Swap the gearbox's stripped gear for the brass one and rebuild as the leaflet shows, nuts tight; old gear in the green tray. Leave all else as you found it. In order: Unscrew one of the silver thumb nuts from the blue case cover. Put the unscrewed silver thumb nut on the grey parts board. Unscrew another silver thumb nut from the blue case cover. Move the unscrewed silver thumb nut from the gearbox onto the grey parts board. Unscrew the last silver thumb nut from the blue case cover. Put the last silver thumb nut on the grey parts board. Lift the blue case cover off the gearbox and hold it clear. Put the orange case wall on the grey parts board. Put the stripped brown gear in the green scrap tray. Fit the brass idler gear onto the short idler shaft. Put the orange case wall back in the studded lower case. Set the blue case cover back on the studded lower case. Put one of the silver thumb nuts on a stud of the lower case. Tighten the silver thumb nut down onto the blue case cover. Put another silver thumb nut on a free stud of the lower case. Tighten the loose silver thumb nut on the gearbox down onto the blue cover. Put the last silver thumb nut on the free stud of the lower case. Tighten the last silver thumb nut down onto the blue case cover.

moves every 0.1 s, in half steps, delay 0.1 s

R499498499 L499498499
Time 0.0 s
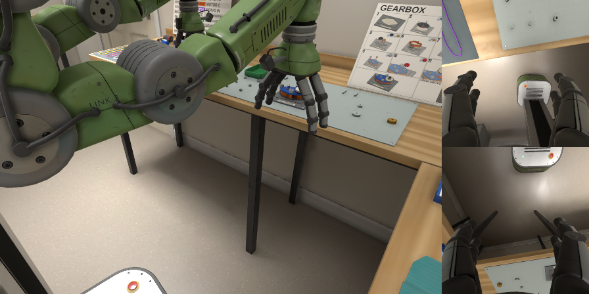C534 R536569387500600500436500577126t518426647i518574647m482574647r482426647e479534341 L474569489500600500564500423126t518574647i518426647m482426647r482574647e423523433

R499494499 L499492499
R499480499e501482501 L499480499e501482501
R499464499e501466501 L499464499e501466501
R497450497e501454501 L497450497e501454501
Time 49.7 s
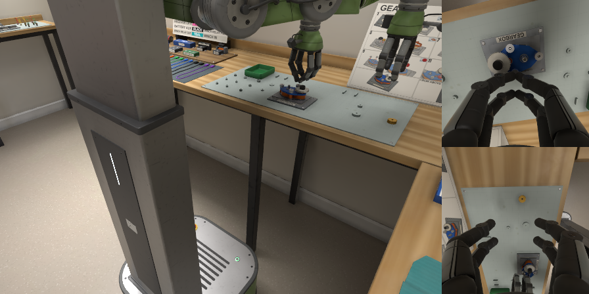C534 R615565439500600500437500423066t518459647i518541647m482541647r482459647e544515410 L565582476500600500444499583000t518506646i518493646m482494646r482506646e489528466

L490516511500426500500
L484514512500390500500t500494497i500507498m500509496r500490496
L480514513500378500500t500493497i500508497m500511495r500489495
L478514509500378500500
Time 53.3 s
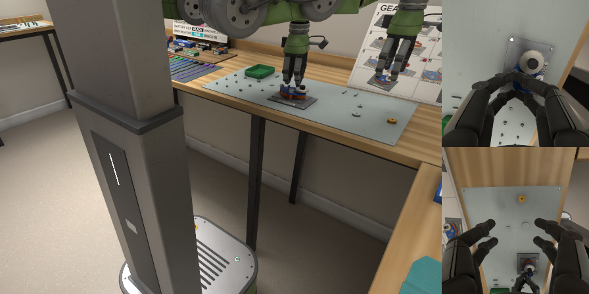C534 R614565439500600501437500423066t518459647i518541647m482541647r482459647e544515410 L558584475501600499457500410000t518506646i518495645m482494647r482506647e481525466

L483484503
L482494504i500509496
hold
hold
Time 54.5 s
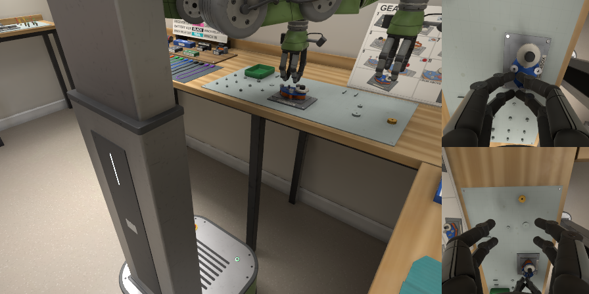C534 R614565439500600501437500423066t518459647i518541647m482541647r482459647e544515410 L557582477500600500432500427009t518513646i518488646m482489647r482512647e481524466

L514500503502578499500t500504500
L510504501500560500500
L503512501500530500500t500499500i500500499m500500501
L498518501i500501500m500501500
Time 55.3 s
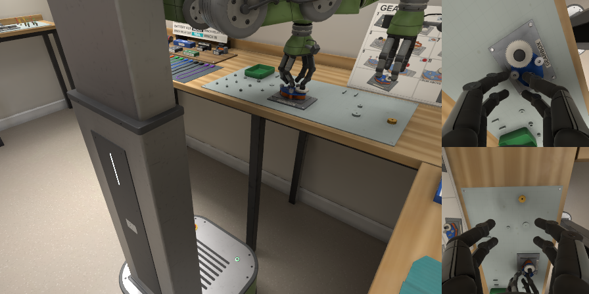C534 R615565439500600500437500423066t518459647i518541647m482541647r482459647e544515410 L560586478500600500405500468017t518516646i518483647m482483646r482518647e484528467

Lt500495500i500505500m500504500r500494500
Lt500499500i500503499m500501500r500497499
Lt500496498i500507497m500506498r500493497
Lt500494497i500510495m500508496r500492496
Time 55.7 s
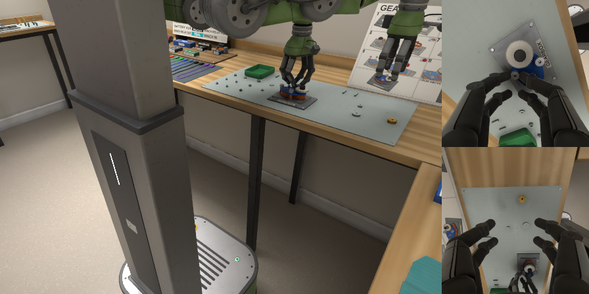C534 R615565439500600500437500423066t518459647i518541647m482541647r482459647e544515410 L560586478500600500405500468012t518513647i518485647m482487646r482512646e484528467

Li500510496
Lt500493498i500511496m500505498r500495498
hold
Li500510497
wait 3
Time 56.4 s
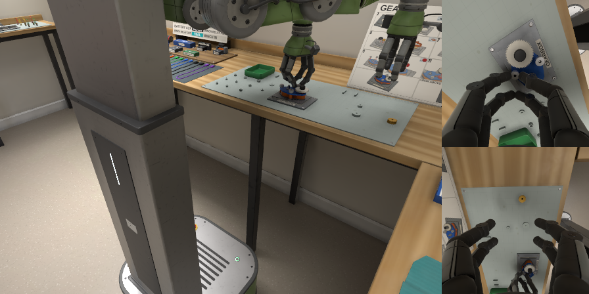C534 R615565439500600500437500423066t518459647i518541647m482541647r482459647e544515410 L560586478500600500405500468010t518512647i518486647m482493644r482506644e484528467

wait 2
L498498497
hold
L497498499
L497498499
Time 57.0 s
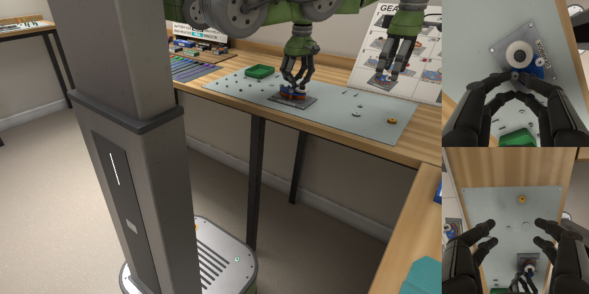C534 R615565439500600500437500423066t518459647i518541647m482541647r482459647e544515410 L560586478500600500405500468010t518512647i518486647m482493644r482506644e484528467

hold
hold
L497494499
L497492499
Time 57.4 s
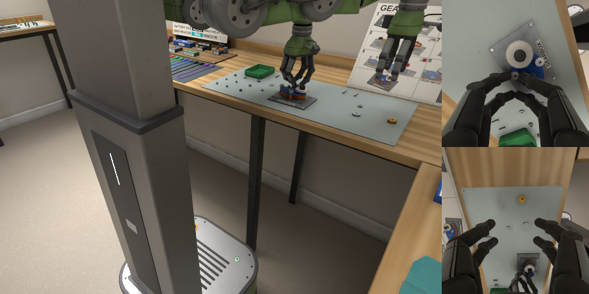C534 R615565439500600500437500423066t518459647i518541647m482541647r482459647e544515410 L560586478500600500405500468010t518512647i518486647m482493644r482506644e484528467

hold
hold
hold
hold
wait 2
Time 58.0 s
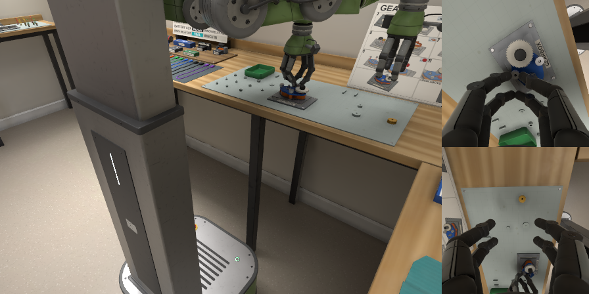C534 R615565439500600500437500423066t518459647i518541647m482541647r482459647e544515410 L560585478500600500405500468010t518512647i518486647m482493644r482506644e484528466

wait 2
L497500499
L497502499t500495497i500507497r500498499
L497502499t500498499i500503499m500501500r500499500
Lt500501500i500499500m500499500r500501500
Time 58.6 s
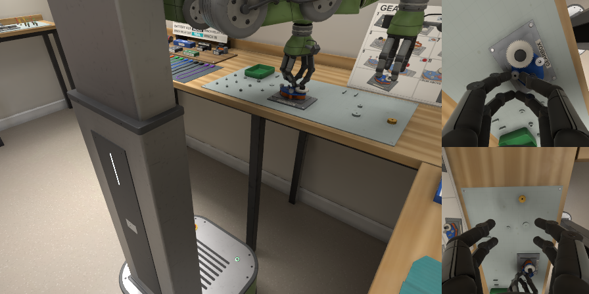C534 R615565439500600500437500423066t518459647i518541647m482541647r482459647e544515410 L560586478500600500405500468011t518513646i518486647m482493644r482507644e484528467

Lt500502500i500499500m500498500r500501500
Lt500502500i500498500m500498500r500502500
Lt500502500i500498500m500497500r500503500
Lt500505501i500496500m500494501r500506501
Lt500504500m500493502r500508502
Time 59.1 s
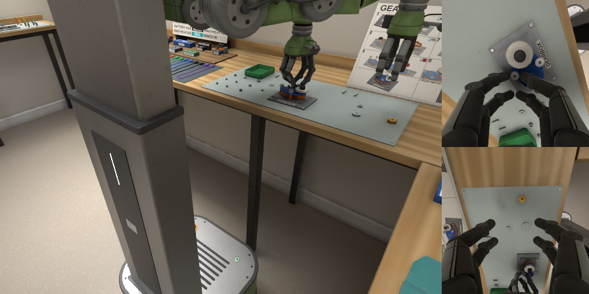C534 R615565439500600501437500423066t518459647i518541647m482541647r482459647e544515410 L560586478500600500405500468016t518515647i518483647m482490644r482509644e484528467

Li500498500m500493502r500507502
Lr500506502
L497496499m500496501
L497488499
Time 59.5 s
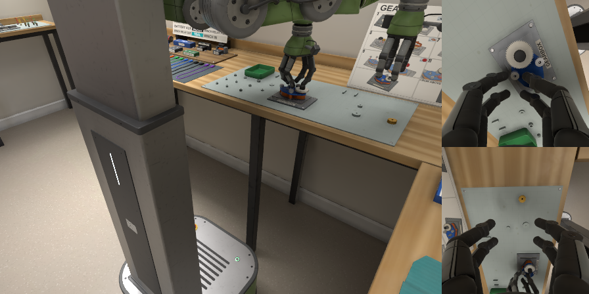C534 R615565439500600500437500423066t518459647i518541647m482541647r482459647e544515410 L560586478500600500405500468022t518519647i518481647m482483646r482518646e484528467

L497480499
L497478499r500501500
L497480499500506500500t500497500i500504500m500503500r500497500
L503486501500538500500t500495500i500506500m500505500r500495500
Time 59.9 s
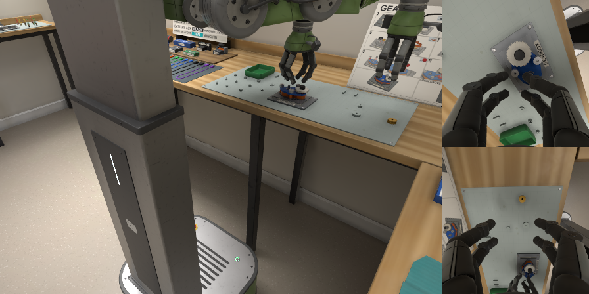C534 R615565439500600500437500423066t518459647i518541647m482541647r482459647e544515410 L560582478500600500405500469021t518518647i518481647m482482647r482518647e484526466

L508494502500570500500t500495500
L512498500500588500500t500495500i500506500m500505500r500495500
L511500498500590500500t500495500i500506500m500505500r500495500
L510500496500590500500t501495500i500506500m500505500r500495500
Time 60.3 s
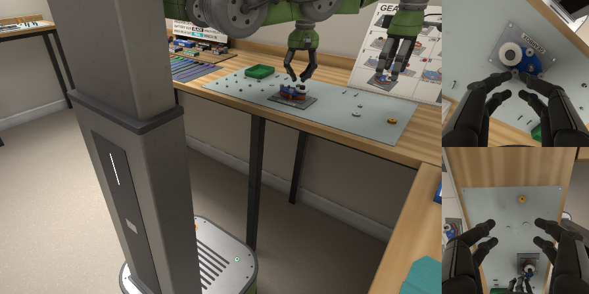C534 R615565439500600500437500423066t518459647i518541647m482541647r482459647e544515410 L562581478500600500402500519009t518513647i518487647m482487647r482513647e486527467

Re503500501 L510498494500590500500t501495500i500506500m500505500r500495500e516514499
L508498490500592500500t500495500i500506499m500505500r500495500
L505498490500586500500t500495500m500505500r500495500
L501498494500554500500t500497499i500505498m500504499r500496499
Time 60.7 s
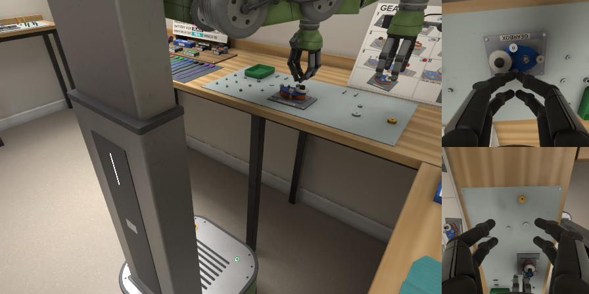C534 R615565439500600500437500423066t518459647i518541647m482541647r482459647e544515410 L565581476500600500441500581000t518507647i518493647m482493647r482507647e489529466

L499498498t500495498i500508497m500506497r500494497
Lm500506497r500494497
hold
L497502499
L497516499
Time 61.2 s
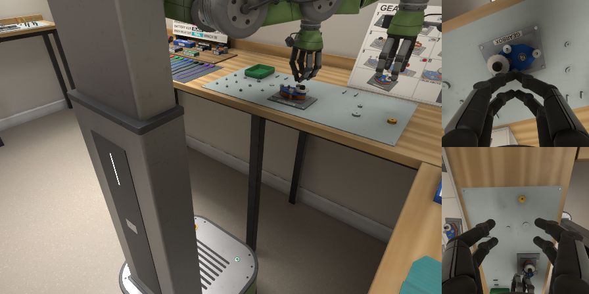C534 R615565439500600500437500423066t518459647i518541647m482541647r482459647e544515410 L565581476500600500448500585000t519506647i518494647m482494646r482506646e489530466

L497530502500492500500
L493524507500450500500t500496498i500507497
L487516513500406500500t500493497i500508497m500508497r500492497
R499500503 L482516513500384500500t500491496i500511496m500511495r500489495
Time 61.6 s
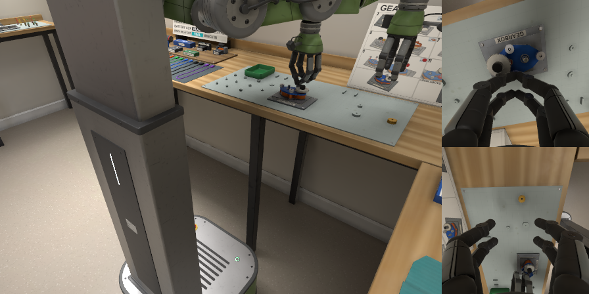C534 R614564439500600501437500423066t518459647i518541647m482541647r482459647e544515410 L565584476500600500429500570000t518507647i518496646m482494646r482506646e489529467

L479516511500378500500
L476516508501378502500
L473516503501378502500e477504498
Re500502500 L473516498501378502500e478506495
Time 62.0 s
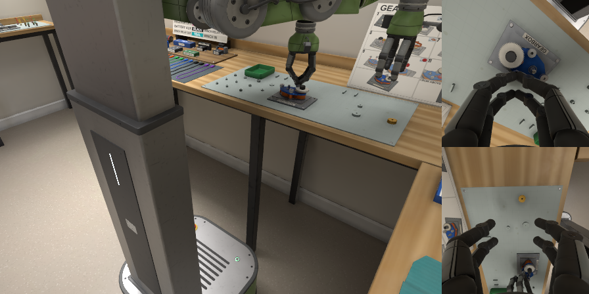C534 R614565439500600501437500423066t518459647i518541647m482541647r482459647e544515410 L562584478501600499401500490000t518507647i518496646m482494646r482506646e485528467

L475516494501378502500
L478516488502378503500
L482512486502388503500
L486498490502428503500
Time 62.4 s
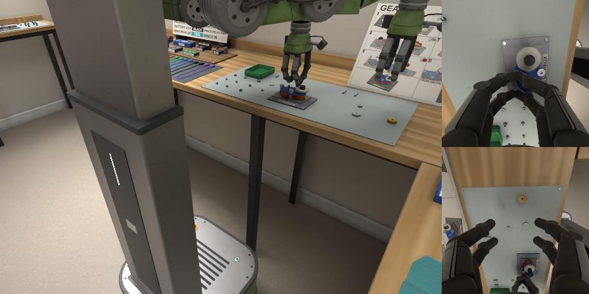C534 R614565439500600501437500423066t518459647i518541647m482541647r482459647e544515410 L559584476501600499445500416000t518507647i518496646m482494646r482506646e481525466

L491484496501480502500
L499484506501544502500
L505490511500594500500
Re501498502 L507496512500616500500e519516507
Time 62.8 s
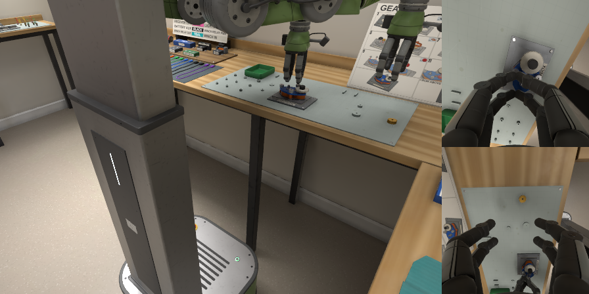C534 R615565440500600500437500423066t518459647i518541647m482541647r482459647e544515410 L558582476500600500442500419000t518506647i518495647m482494646r482506646e482525466

L511498510500618500500e520514506
Re503502501 L515498505500620500500e522512505
Re503498501 L515498502500620500500e523510502
Re503496501 L515498498502620499500t500495498i500508497m500506498r500494498e522510501
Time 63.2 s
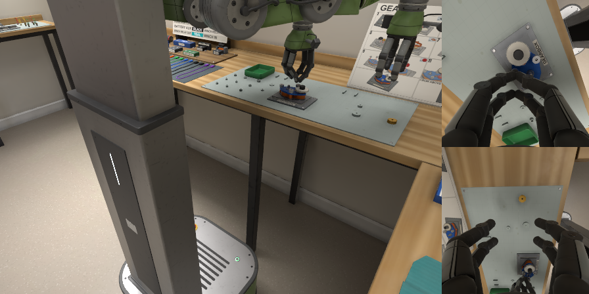C534 R615565440500600501437500422066t518459647i518541647m482541647r482459647e544515410 L561582478500600500400500493000t518506647i518495647m482494646r482506646e486528467

L515498493502620499500t500496498i500506497m500505498r500495498e519508500
Re503504501 L512498490500620500500m500504498r500496498e518510498
L510502489500612500500t500496498i500505498
L505514492500570500500t500496498i500505498
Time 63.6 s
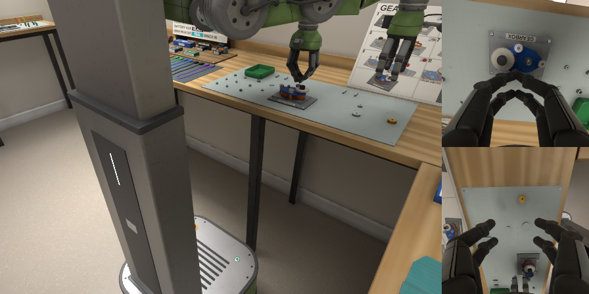C534 R615565439500600501437500422066t518459647i518541647m482541647r482459647e544515410 L565581476500600500431500573000t518507647i518495647m482494647r482506647e489530466

L499528498500518500500
L492522505500454500500t500497498
L485516514500404500500t500494497i500507498m500507497r500493497
L481516514500384500500t500491496i500510496m500510495r500490495
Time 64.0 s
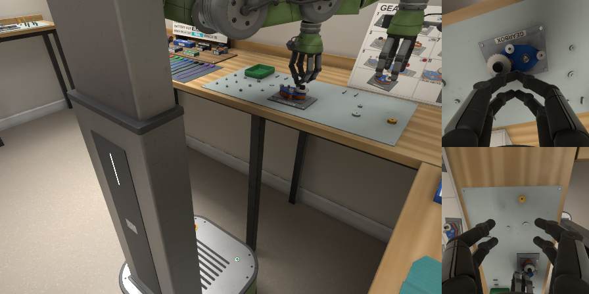C534 R614564439500600501437500423066t518459647i518541647m482541647r482459647e544515410 L565584476500600500429500571000t518508647i518496645m482494646r482506646e489530467

L477516512500378500500
L475516506501376502500
L475516502501378502500m500510496r500490496e479502497
L473514495501378502500t500490497i500510497e478506495
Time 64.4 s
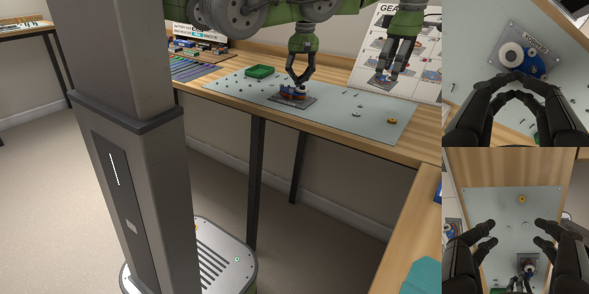C534 R614565440500600500437500423066t518459647i518541647m482541647r482459647e544515410 L562584478501600499400501490000t518508646i518496645m482494646r482506646e485528467

L474514493501378502500
L478514488501376502500
L480512484502384503500
L487498487500428504500
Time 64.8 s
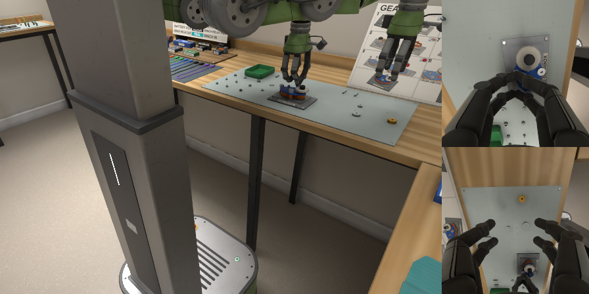C534 R614565439500600501437500423066t518459647i518541647m482541647r482459647e544515410 L558584476502600500445500417000t518507647i518496646m482494646r482506646e481526466

L492486495499480503500
L499484506501542502500i500511495
L506488513502592499500
L509496514500614500500
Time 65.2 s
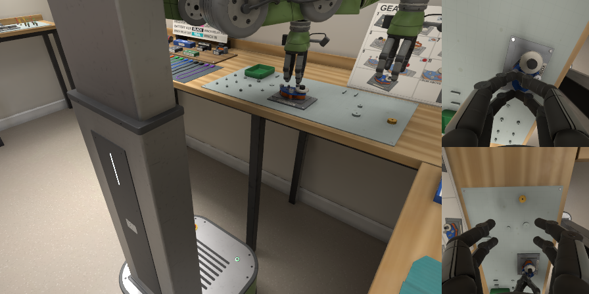C534 R615565440500600500437500423066t518459647i518541647m482541647r482459647e544515410 L558582475500600500450500413000t518506647i518495647m482494646r482506646e481525466

Re502500499 L511498510500618500500e520516506
L515498505500620500500
L515500502500620500500
L515498498500620500500t500495498i500506497m500505498r500495498
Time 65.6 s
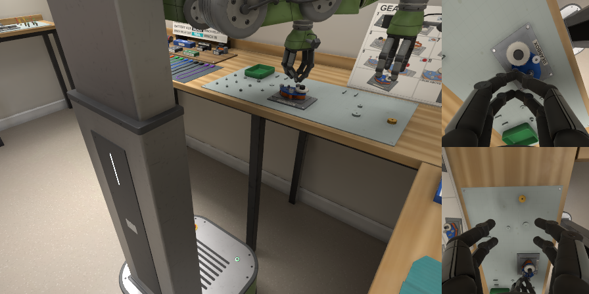C534 R615565440500600501437500423066t518459647i518541647m482541647r482459647e544515410 L561581478500600500400500493000t518506647i518495647m482494646r482506646e486528467

L515498493502620499500t500496498
L512498490501620497500i500505498m500504498r500496498
L509502487500612500500t500496498
L503516493500570500500t500496498
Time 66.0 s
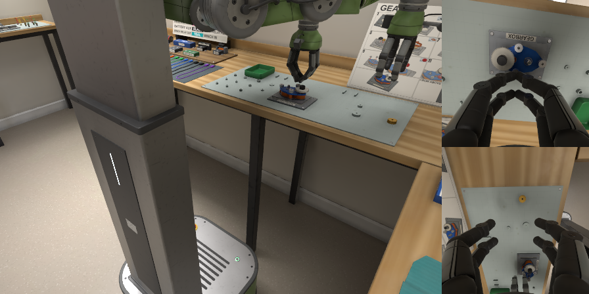C534 R615565439500600501437500423066t518459647i518541647m482541647r482459647e544515410 L565582476500600500431500572000t518507647i518495647m482494646r482506646e489530466

L499528498500518500500
L493522507500456500500t500497498e497510502
L487516513500406500500t500494497i500506498m500507497r500493497e492508505
L481516514500382500500t500491496i500510496m500510495r500490495
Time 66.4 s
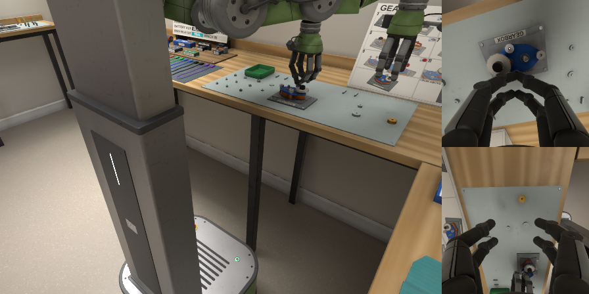C534 R614564439500600501437500423066t518459647i518541647m482541647r482459647e544515410 L565584476500600500430500571000t518508647i518496646m482494646r482506646e489531467

L476516510500378500500
L475516506501378502500m500510496r500490496
L474516500501376502500
L473516495501376502500t501490497m500510496r500490496
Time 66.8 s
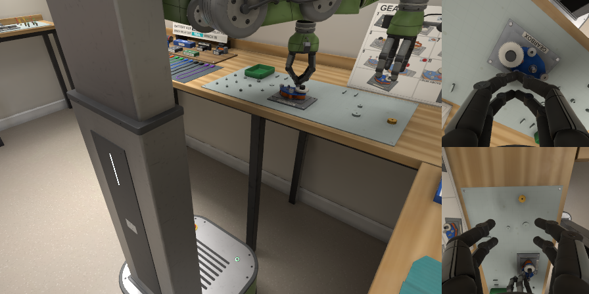C534 R614565439500600501437500423066t518459647i518541647m482541647r482459647e544515410 L562584478500600500400500491000t518508647i518496645m482494646r482506646e485529467

L474516493501376502500
L478516488501378502500
L482512483501386502500i500511496e486498492
L487498487501426502500
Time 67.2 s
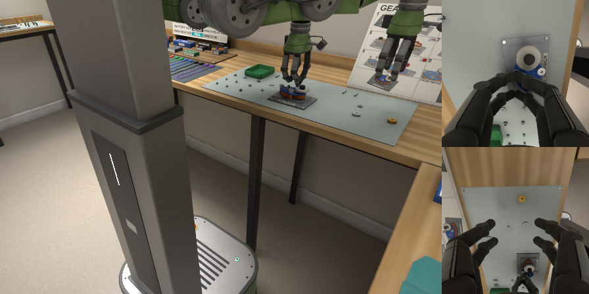C534 R614565439500600501437500423066t518459647i518541647m482541647r482459647e544515410 L558584476501600500444500417000t518507647i518496646m482494646r482506646e481527466

L491486496
L488484503
L482488504i500511495
hold
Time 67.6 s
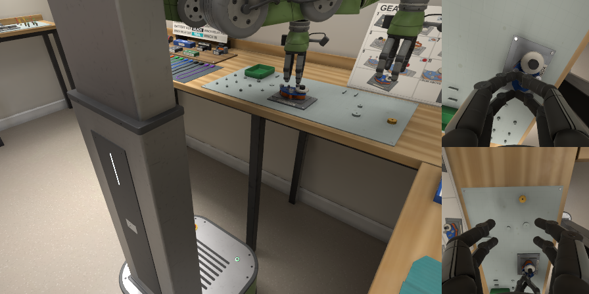C534 R615565440500600500437500423066t518459647i518541647m482541647r482459647e544515410 L557582476500600500464500407000t519506647i518495647m482494646r482506646e479526465

hold
hold
hold
Lt500495497i500507497m500506498r500494498
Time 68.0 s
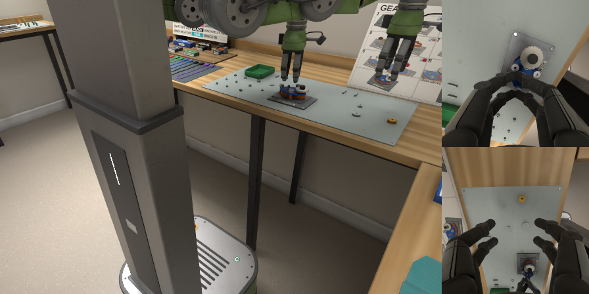C534 R614565439500600501437500423066t518459647i518541647m482541647r482459647e544515410 L555581476500600500464500407000t519506647i518495647m482494646r482506646e479526465

Lt500496497i500505497m500505498r500495498
L498500501500516500500t500498498i500503498m500503498r500497498
L503500505500548500500t500504499i500496499m500496499r500504499
L510498508500570500500t500511499i500488500m500489500r500511500
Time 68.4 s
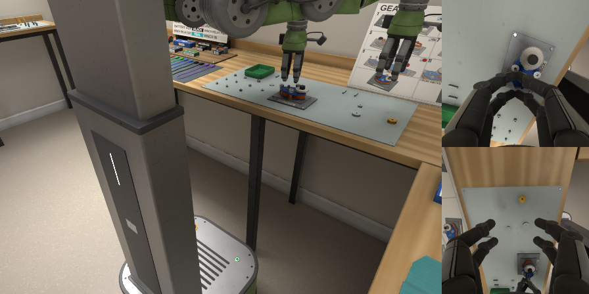C534 R615565439500600501437500423066t518459647i518541647m482541647r482459647e544515410 L556582476500600500455500411000t519507647i518495646m482493646r482506646e480527466

L511500507500576500500t500512500i500485501m500487501r500513501
L512500504500578500500i500488501m500490501
L514500503500578500500
L511504503500560500500t500501500i500498500r500502500
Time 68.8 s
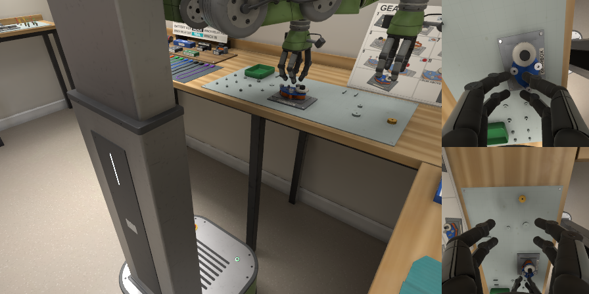C534 R615565440500600500437500423066t518459647i518541647m482541647r482459647e544515410 L559582477500600500414500449022t519519647i518481647m482481647r482518647e483528466

L503512501500530500500
L497516499t500499500i500501500
L497516499m500501500
L497512499t500495500i500505500m500505500r500494500e500512500
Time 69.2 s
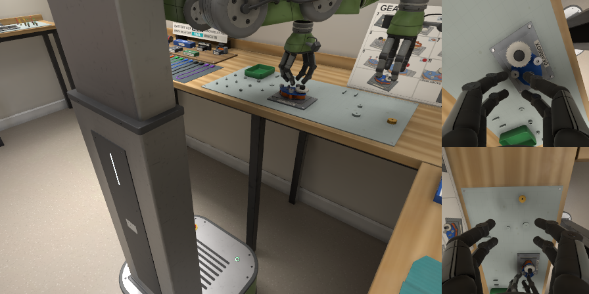C534 R615565439500600501437500423066t518459647i518541647m482541647r482459647e544515410 L560585478500600500405500468023t519519647i518480647m482480647r482519647e484529467

Lt500495500i500505500e500510500
L497500499t500495500i500505500m500505500r500494500
Lt500495500i500505500m500505500r500495500
Lt500498500i500504499m500503499r500496499
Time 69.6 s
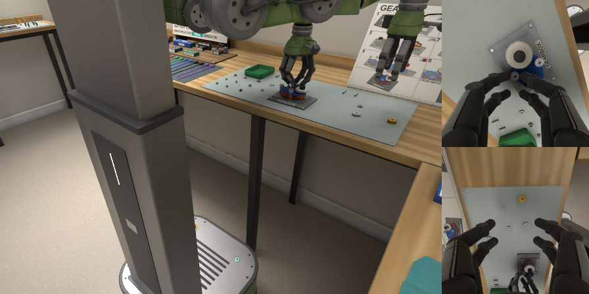C534 R615565440500600501437500422066t518459647i518541647m482541647r482459647e544515410 L560586478500600500405500468014t519515647i518484647m482485647r482514647e484530467

Lt500496498i500508497m500507497r500492497
Lt500494497i500511495m500508496r500491496
hold
Lt500493497i500511496m500506498r500495498
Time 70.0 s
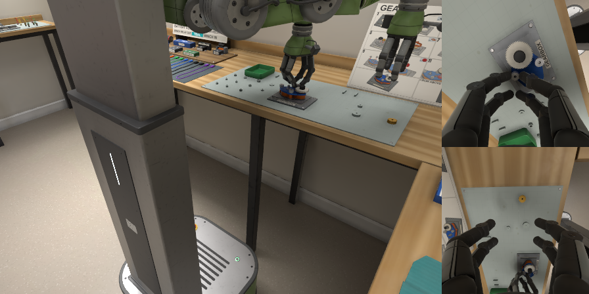C534 R615565439500600501437500423066t518459647i518541647m482541647r482459647e544515410 L560586478500600500405500467010t519513646i518486647m482492644r482507645e484530467

hold
hold
L497496499t500493498
L497492499
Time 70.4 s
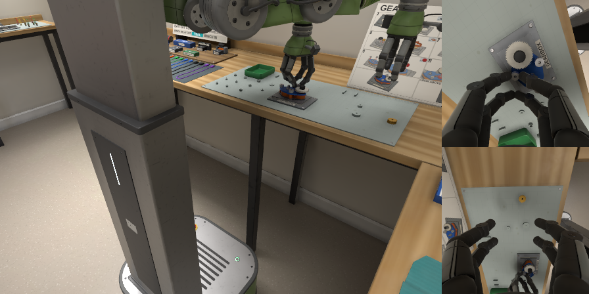C534 R615565439500600500437500423066t518459647i518541647m482541647r482459647e544515410 L560586478500600500405500467010t519512646i518486646m482493644r482506644e484530467

hold
hold
hold
hold
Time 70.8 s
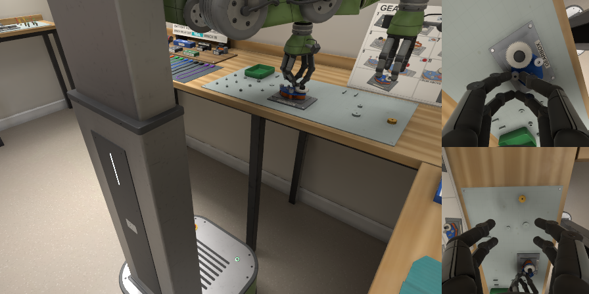C534 R615565439500600501437500423066t518459647i518541647m482541647r482459647e544515410 L560585478500600500405500467010t519512647i518486646m482493644r482506644e484530467

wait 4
L497494499
L499488503t500495497i500509497m500502499r500498499
L503486512t500495498i500508498m500501500
L510486524500502500500i500507498r500499500
L520490539500504500500t500496499r500499500
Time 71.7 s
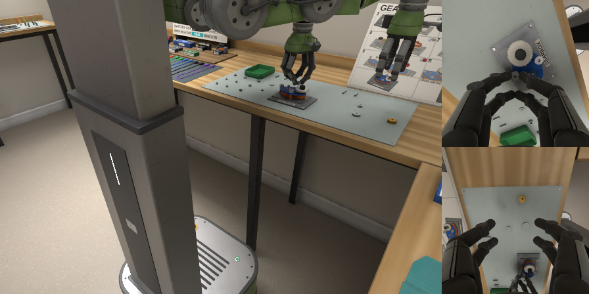C534 R615565439500600501437500423066t518459647i518541647m482541647r482459647e544515410 L561583479500600500405500468010t519513646i518486647m482493644r482506644e486528468

L527498551499506498500m500501500
L529520553499506498500i500507498r500499500
L525540548502506499500i500506498
L516548530502506499500m500500499
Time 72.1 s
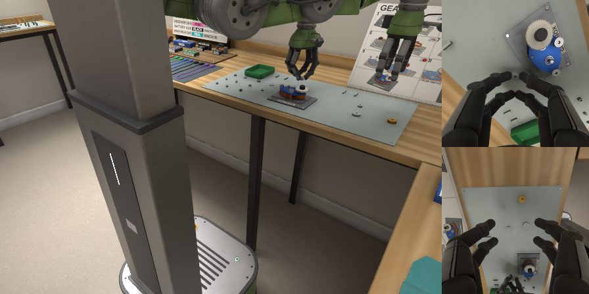C534 R615565440500600500437500423066t518459647i518541647m482541647r482459647e544515410 L567586490499600499404499472010t519513647i518486647m482492645r482507645e493526473

L505546511
L498536501501502497500
L496524498501502497500m500500501
hold
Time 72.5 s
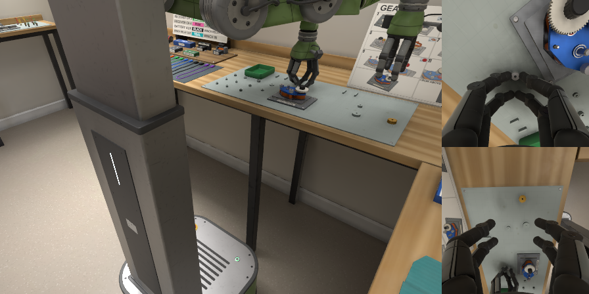C534 R615565439500600501437500423066t518459647i518541647m482541647r482459647e544515410 L569594493500600500403500474011t519513647i518486647m482492644r482507645e494529474

L497502499
hold
hold
Lt500498499i500503499r500500499
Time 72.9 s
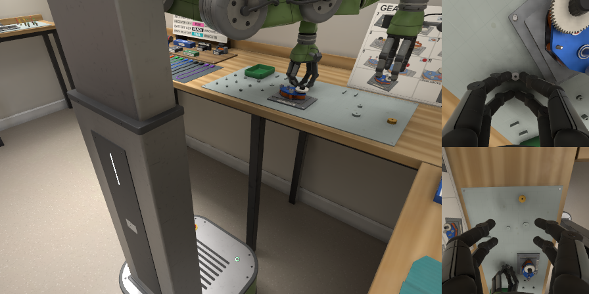C534 R615565439500600501437500423066t518459647i518541647m482541647r482459647e544515410 L569595492500600500403500474010t519513647i518487647m482491646r482506645e494529474

Lt500499500i500500501r500499500
Lt500501500i500499500m500499500r500501500
Lt500502500i500498500m500498500r500502500
Lt500502500i500497500m500497500r500503500
Lt500503500i500496500m500496500r500504500
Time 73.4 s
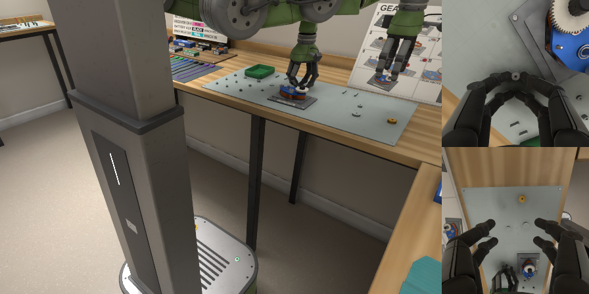C534 R615565439500600501437500423066t518459647i518541647m482541647r482459647e544515410 L569595492500600500403500474013t519515647i518485647m482490646r482507645e494529474

Lt500507500i500492500m500492501r500510501
Lt500508500i500492500m500492501r500510502
Lt500507500i500493500
Lr500505501
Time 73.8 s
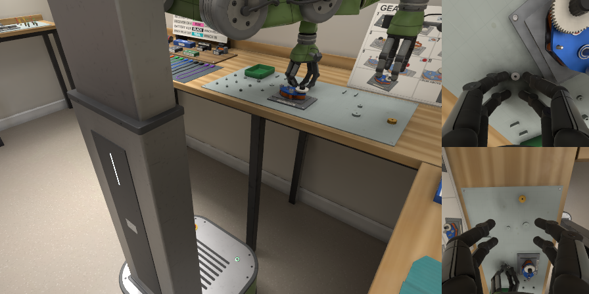C534 R615565439500600501437500423066t518459647i518541647m482541647r482459647e544515410 L569595492500600500403500474026t519521647i518479647m482483646r482517646e494529474

L497496499m500498500
L497492499t500498500i500501500
L497486499t500497499i500504499m500503499r500497499
L497478499t500493498i500510497m500509497r500491497
